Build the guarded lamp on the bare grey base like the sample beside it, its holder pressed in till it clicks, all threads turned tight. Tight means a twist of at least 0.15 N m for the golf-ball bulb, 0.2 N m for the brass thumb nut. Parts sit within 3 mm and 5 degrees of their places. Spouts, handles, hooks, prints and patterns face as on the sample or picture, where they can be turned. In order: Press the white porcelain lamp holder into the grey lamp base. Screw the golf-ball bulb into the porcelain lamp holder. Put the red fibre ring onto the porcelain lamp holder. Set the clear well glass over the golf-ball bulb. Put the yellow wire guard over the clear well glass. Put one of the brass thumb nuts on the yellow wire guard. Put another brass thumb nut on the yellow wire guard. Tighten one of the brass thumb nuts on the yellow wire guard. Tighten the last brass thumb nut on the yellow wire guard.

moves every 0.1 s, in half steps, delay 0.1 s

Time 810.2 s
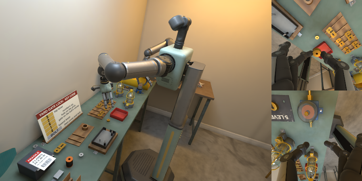C527 R544670622496599483597500477041t500470645i523603629m500529646r477603629e601567673 L475654498516599506469499595018t500519644i523421645m500483646r477421645e486569427

L559480598502572498500e442426627
L559484596502570498500e455430633
L559488596500570500500
L559490596500572500500
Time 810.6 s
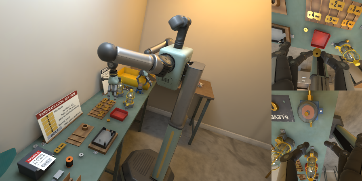C527 R544670622496599483597500477041t500470645i523603629m500529646r477603629e601567673 L487650519517599496524500597018t500519644i523421645m500483646r477421645e473554453

L559494596502572500500
L561498597502572500500e501478650
L560498595502570500500
L560498595500570500500
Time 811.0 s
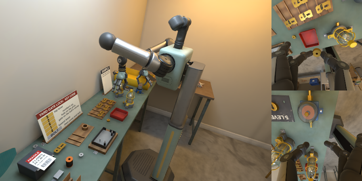C527 R544670622496599483597500477041t500470645i523603629m500529646r477603629e601567673 L499649541512599488571500570018t500519644i523421645m500483646r477421645e469548486

L560502595500572500500
L558508594502572500500
L556520590502572500500
L555532586502568500500
